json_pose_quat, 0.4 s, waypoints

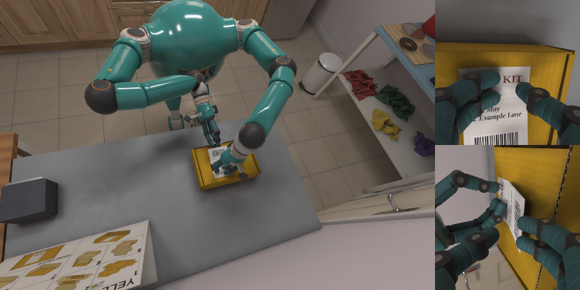R 524 -36 119, 88 12 -45, -45 -5 -89, 17, tips 0 -17 146, 12 18 146, -12 16 146. L 624 -42 94, 5 -22 -98, -5 -98 21, 15, tips 0 17 145, 12 -15 147, -12 -15 146. Base. Camera 795 -228 798, -35 26 -90, 31 94 15
{"right": {"position": [0.524, -0.036, 0.119], "rotation": [0.395, -0.640, 0.563, -0.341], "gripper": 0.017, "thumb": [0.000, -0.017, 0.146], "index": [0.012, 0.018, 0.146], "middle": [-0.012, 0.016, 0.146]}, "left": {"position": [0.624, -0.042, 0.094], "rotation": [0.108, 0.994, -0.021, 0.028], "gripper": 0.015, "thumb": [0.000, 0.017, 0.145], "index": [0.012, -0.015, 0.147], "middle": [-0.012, -0.015, 0.146]}, "base": [0.000, 0.000, 0.000]}

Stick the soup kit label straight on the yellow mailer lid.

{"right": {"position": [0.521, -0.035, 0.120], "rotation": [0.394, -0.641, 0.564, -0.341], "gripper": 0.016, "index": [0.012, 0.016, 0.147], "middle": [-0.012, 0.016, 0.147]}, "left": {"position": [0.624, -0.042, 0.082], "rotation": [0.107, 0.994, -0.021, 0.024], "gripper": 0.026, "index": [0.012, -0.024, 0.150], "middle": [-0.012, -0.028, 0.150]}}
